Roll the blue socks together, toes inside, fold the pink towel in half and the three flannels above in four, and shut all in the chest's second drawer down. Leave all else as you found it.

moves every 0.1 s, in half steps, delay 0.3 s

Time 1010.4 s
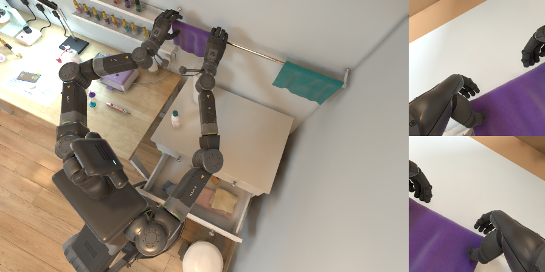C565 R517662441518534592514406532046t515516624i521577625m504577625r488578622l473580609e513696315 L478662459558534574486594469046t515484624i521423625m504423625r487422622l472420609e370686402

Ri500496500l500496500 Li500504500l500504500
Rt500504500i500496500 Lt500497500
Rt500503499i500499500r500496500l500495500 Lt499500500i501500500r500502500l500503500
Rt500501500i500499500r500500499l500499500 Lt500495499i500502499m500502499r500505500l500506500
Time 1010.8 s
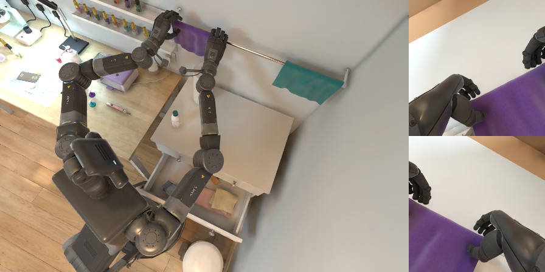C565 R517662441517533593514406531035t515522624i521572625m504571625r488571622l472574609e513695315 L478662459559533574486594469035t515479624i521429625m504429626r487429622l472426609e370687402

Rt500502500i500499500m500499500r500497499l500496500 Lt500499500i500501500m500501500r500499500l501500500
Rt500507499i500497500m500498500r500497500 Lt500498500m500501500r500502500l500502500
Rt500511498i500495499m500497499 Lt500495499i500502500m500502500r500503500l500503500
Rt500510498i500494499m500496499r500497500l500498500 Lt501489498i500505499m500503499
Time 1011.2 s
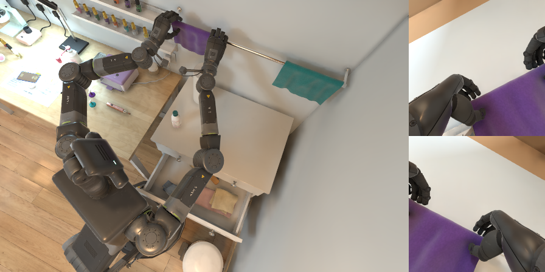C565 R517662441517533593514406531029t515525624i521569625m504569625r488567622l472569609e513695315 L478662459559533574486594469030t515476624i521432625m504432625r487433622l472431609e370687402

Rt501509498i500495499m500496499r500497500l500497500 Lt501489498i500506499m500504499r500503500l500503500
Rt501509498 Lt501491498i500505499r500503500l500502500
Ri499496499m500497499r500496500l500498500 Lt501491498i500504499m500503499l500502500
Rt501510497m500497500l500498500 Li500504499m500503499r500504499l500502500
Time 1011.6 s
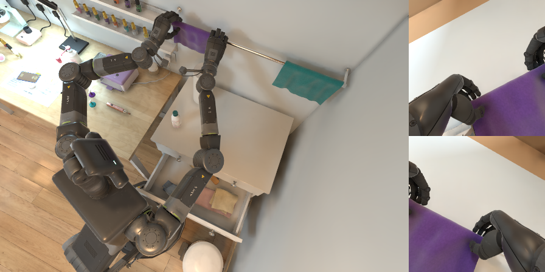C565 R517662441517533593514406531019t515531623i521565624m504566624r487565622l472566609e513695315 L478662459559533574486594469022t515471623i521435625m504434625r487436622l472435610e370687402

Ri500496499r500496499 Lt501490497
Ri500496499m500497500 Lm500503500
Rt501510497 Ll500501500
Lt501490498
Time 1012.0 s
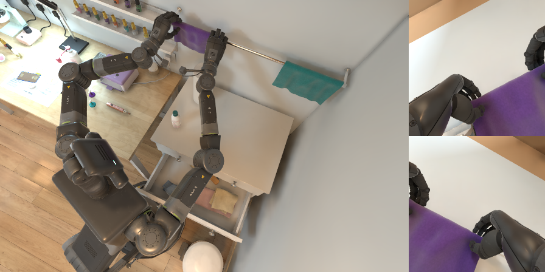C565 R517662441517533593514406531017t515531624i521563624m504564624r487563623l472563609e513695315 L478662459559533574486594469019t515471624i521437624m504436624r487437623l472437610e370687402

Rr501496499l500499500 Li500504499m500503499
Lt501489497r501504499
Rt500511497i500496499 Li499505499l501501500
Rm500497499 Lm500504499
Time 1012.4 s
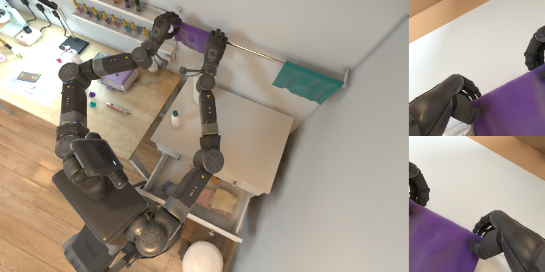C565 R517662441517533593514406531017t516531623i521562624m504563625r487563623l472562609e513695315 L478662459559533574486594469019t515471623i521438624m504437625r487437622l472439609e370687402

hold
Lt501488497r500504499
hold
hold
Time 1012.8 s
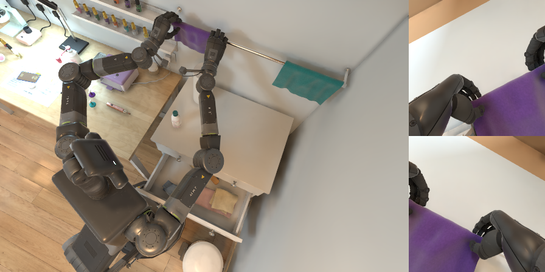C565 R517662441517533593514406531016t516531623i521562624m504563625r488563623l472561609e513695315 L478662459559533574486594469018t515471624i521438624m504437625r487438622l473439609e370687402

L501498498l500501500
Li500505499
hold
hold
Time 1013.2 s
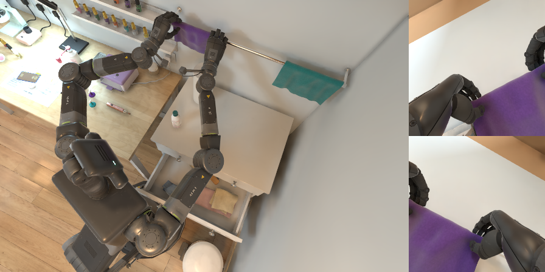C565 R517662441517533593514406531016t516531623i521562624m504563625r488563623l472561609e513695315 L478662459559533574486594469018t515471624i520438624m504437625r487438622l473440609e370687402

hold
Lt501487497
hold
Lm500504499
hold
hold
Li500506499l500501500
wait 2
Lt501486497i500506498m501505499
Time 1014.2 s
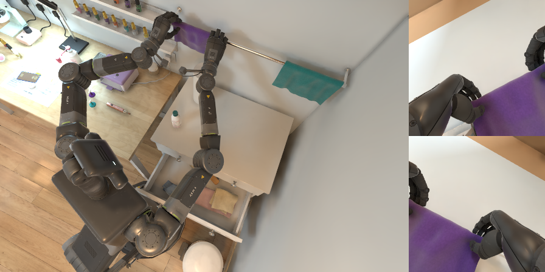C565 R517662441517533593514406531016t515532623i521562624m504563625r488563623l472561609e513695315 L478662459559533574486594469018t515471624i521439625m504438625r487438622l473441609e370687402

hold
Lt501486496
Li500507498m500505498l500501500
Lt501485496
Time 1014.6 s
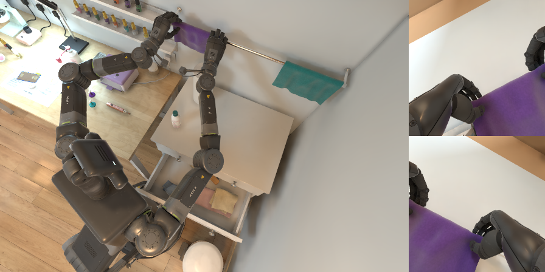C565 R517662441517533593514406531016t515532623i521562624m504563625r488563623l472561609e513695315 L478662459559533574486594469018t515471624i521439625m504438625r487438622l473442609e370687402

hold
hold
hold
hold
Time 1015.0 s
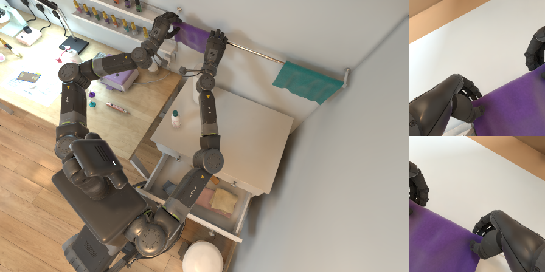C565 R517662441517533593514406531016t515532623i521562624m504563625r488563623l472561609e513695315 L478661459559533574486594469017t515471624i521439625m504438626r487438622l473442609e370687402

hold
hold
hold
hold
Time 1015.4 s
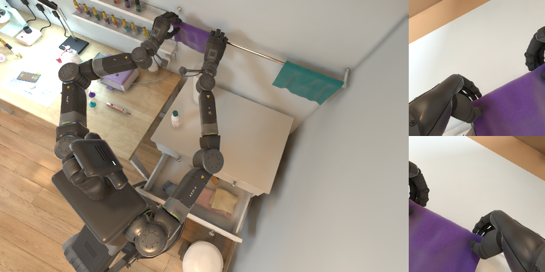C565 R517662441517533593514406531016t516532623i521562624m504563625r488563623l472561609e513695315 L478661459559533574486594469017t515471624i521439625m504438626r487438622l473442609e370687402

hold
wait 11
Rm500497499
hold
hold
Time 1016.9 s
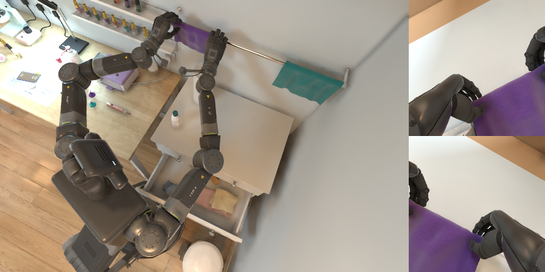C565 R517662441517533593514406531016t516532624i521562624m504563625r488563623l472561609e513695315 L478661459559533574486594469017t515471624i521439625m504438626r487438622l473442609e370687402

hold
hold
hold
hold
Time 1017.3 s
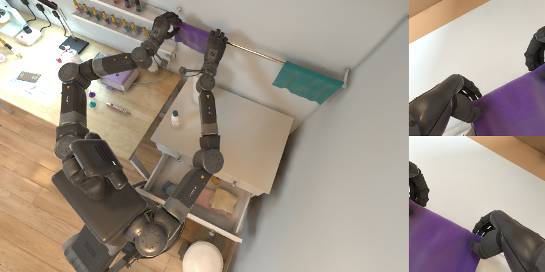C565 R517662441517533593514406531016t516532623i521562624m504563625r488563623l472561609e513695315 L478661459559533574486594469017t515471624i521439625m504438626r487438622l473442609e370687402

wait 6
Rt501513496i500495499m500496499r500496498 Lt501483495i499508498m500506498
Rt501519494i500492498m500494498r500495498 L503498497502498501500t502477492i499511496m500508497r501505498
R501498496t501520493i500491498e503494500 Lt502476492
Rt501520493l500499500e505492497 L501498496i499512496
R501498496t501520493i499491497m501494498 L502498494t502476492r500504499
R503500497502502501500m501494498l500498500e503490500 L499496494m501508497l500501500
R503500500 L500498497t502476491
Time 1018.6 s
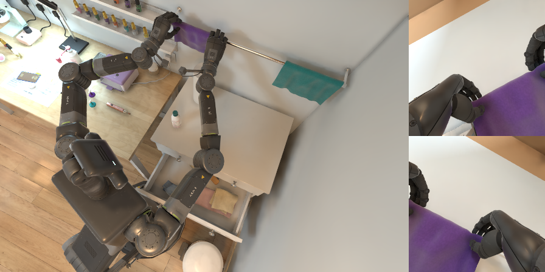C565 R516661440517533593514406531012t516534623i521559624m504562625r487562622l472561609e513695315 L478661459558533574486594470016t515470624i521440625m504439626r488439622l473442609e370687402

R503498500t501517493i500494498 Ll500501500
R503498500t501517494e504490498 L502500504t502481493i500506498m500505499r500503499l500501500
R501498498m500495498e505488497 L503500503
Ri499493498l500499500e504488495 L502500501i500508497
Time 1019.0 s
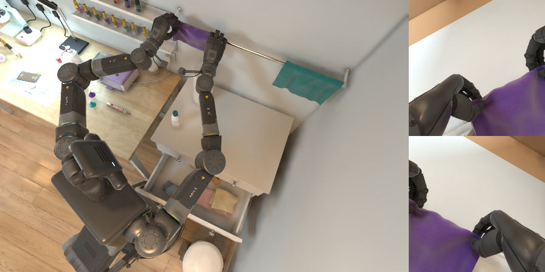C565 R516661439518533593514406530006t516537622i521557623m504560624r487560621l472559609e515693314 L477661457559533574486594470005t516464623i520445624m504443624r487442621l473443609e370687402

R503500497m500495498 L502500501t502482493i500509497m500505498l500501500
Rt501514494i499491497 L500500500m500505498
R501500496m500494498l501499500e505488497 L501500498l500501500
Rt501514494e505484497 L501498498i499510496l500501500
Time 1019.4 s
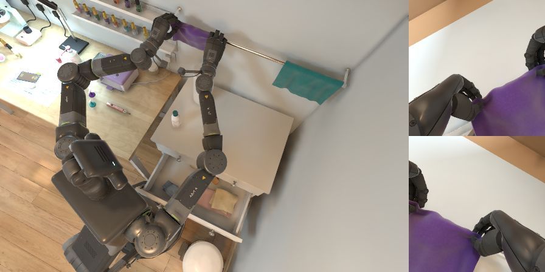C565 R516661439518533593515406530003t516541622i521558624m504559624r488559621l472558609e516691313 L477661457558533574486594470003t516462623i521444624m504444625r487443621l472444609e369686402

R499498494 L500498497m500506498
L498498496
R499496494e504488495
R498496493t501515494e504484495 L499498494t501482493l500501500
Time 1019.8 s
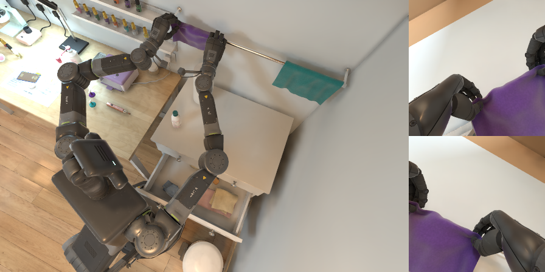C565 R516661439518533593515406530003t516541622i520558624m504559624r488559621l473557609e517689312 L477661456558533574486594470003t516461623i521444624m504444625r487443621l472446609e369686402

Ri500490497e504484495 L498496493i499511496
R498496493r500499500l500499500 L498496493
R498496493 L498496493
R498494490m500494499 L499494492
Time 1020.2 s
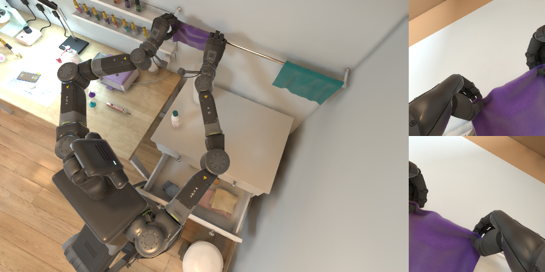C565 R516661438518533593515406530003t516541622i520558624m504559624r488558621l473557609e518687311 L477660456558533574486594470002t516461623i521443625m503444625r487444621l472446609e369686402

R498496490r500499500 L498494490
R498496490t501516493i500489496m500494498 L498494490
R498496493l500499500 Lm501506498
R498496493r500499500 L498494493
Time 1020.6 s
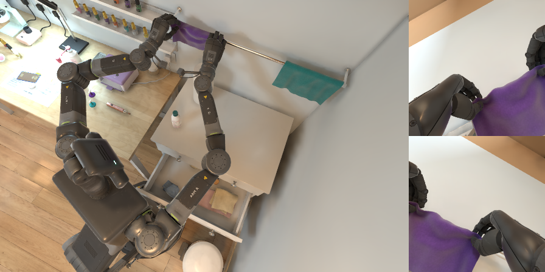C565 R515660437518533593515406530002t516540622i521558625m504557625r488558621l473556609e519686310 L477660455558533574486594469002t516461623i521443625m503444625r487444621l472447609e368686402

R498494493 L498494493t501482493
Li499512496
R499496494r500499500 Lt501481493l500501500
Rt501517493
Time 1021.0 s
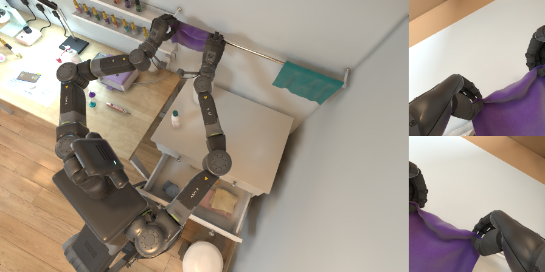C565 R515660437518533593515406531002t516540622i521558625m504557625r488556621l473555609e520686310 L476660455558533574486594470002t516461623i521443625m504445625r487444621l472447609e368686402

L501498496m501507497
Rr500499500 Lt501480492i499513495l500501500
hold
hold
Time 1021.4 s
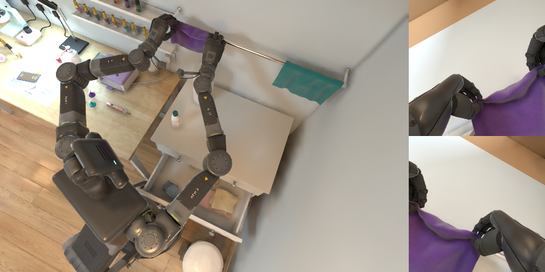C565 R515660436518533593515406530002t516540622i521558625m504557625r488555621l473555609e520686309 L476660454558533574486594470002t516461623i521443625m504445625r487444621l472448609e368686402

Rr500499500
hold
L501496496
Rr500499500
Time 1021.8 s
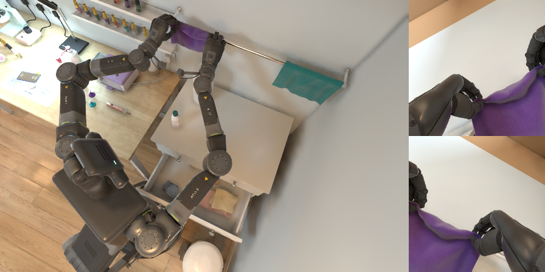C565 R515660436518533593515406531002t516541622i521558625m504557625r488555621l473555609e520686309 L476660454558533574486594470002t516461624i522443625m505445626r487444621l472448609e368686402

hold
Rr500499500
Rr500498500
hold
hold
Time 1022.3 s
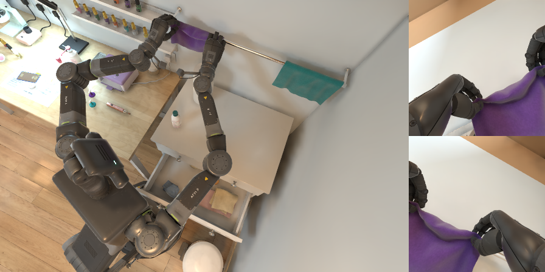C565 R515660436518533593515406531002t516541622i521558625m504557625r488554621l473555609e520686309 L476660454558533574486594470002t516461624i522443625m505445626r487444621l472448609e368686402

Rr500498499
hold
Rt501519493i499488496m501494498 L499496494t501479491i498514495m500508497r500501500
R496492489499500502500t502522490i499486495m501493497r501499500 L496492489497500500500t502475488i498516494m500509496
